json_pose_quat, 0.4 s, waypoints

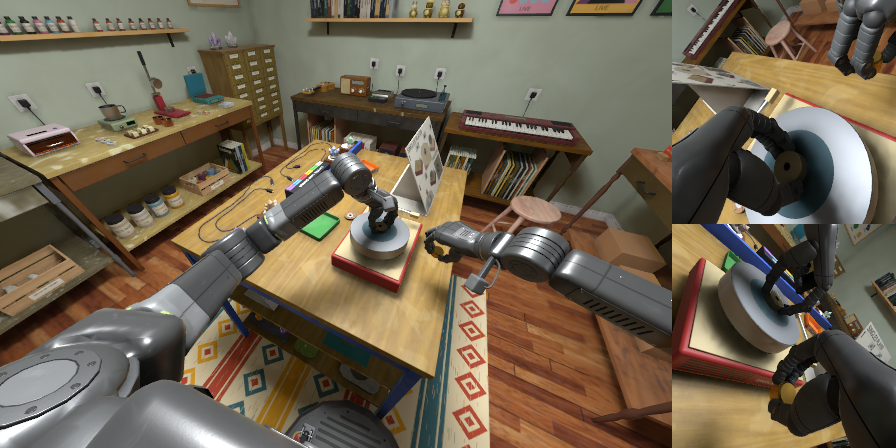R 503 -87 127, 32 9 -94, 53 81 26, 18, tips 14 30 124, 23 59 123, 5 67 125, -10 43 56, -22 41 51. L 544 71 137, 0 0 -100, -81 58 0, 30, tips 15 -24 124, 24 -68 125, 6 -69 126, -10 -42 56, -22 -41 51. Base. Camera 59 28 578, 69 25 -68, 34 -94 0
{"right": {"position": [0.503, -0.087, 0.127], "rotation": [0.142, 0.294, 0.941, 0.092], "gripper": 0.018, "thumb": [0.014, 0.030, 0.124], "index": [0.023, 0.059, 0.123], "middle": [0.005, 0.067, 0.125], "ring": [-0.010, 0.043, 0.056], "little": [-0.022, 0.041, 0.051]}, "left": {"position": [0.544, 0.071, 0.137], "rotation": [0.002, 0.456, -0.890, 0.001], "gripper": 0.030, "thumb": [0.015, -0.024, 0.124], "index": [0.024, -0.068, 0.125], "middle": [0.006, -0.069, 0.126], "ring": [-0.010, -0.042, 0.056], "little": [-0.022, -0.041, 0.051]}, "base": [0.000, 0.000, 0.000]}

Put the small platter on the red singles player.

{"right": {"position": [0.502, -0.087, 0.127], "gripper": 0.003, "thumb": [0.013, 0.041, 0.121], "index": [0.023, 0.058, 0.123], "middle": [0.005, 0.058, 0.122], "ring": [-0.010, 0.044, 0.055], "little": [-0.021, 0.041, 0.051]}, "left": {"position": [0.543, 0.071, 0.127], "gripper": 0.015, "thumb": [0.017, -0.049, 0.116], "index": [0.023, -0.056, 0.122], "middle": [0.005, -0.056, 0.121], "ring": [-0.011, -0.043, 0.055]}}
